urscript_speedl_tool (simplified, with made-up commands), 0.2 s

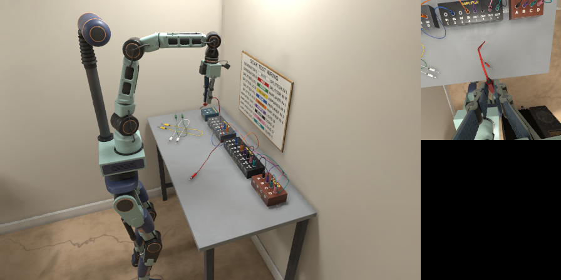R -15 621 1351, -10 99 -7, 48 -1 -87, 14. Base. Camera 1098, 0 54 84, 100 0 0

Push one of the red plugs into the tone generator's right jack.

speedl(in_tool([-0.030, -0.013, -0.286, 0.05, 0.33, 0.12]), a=5)
rq_move(240)
set_base([0.000, 0.000, 0.00])
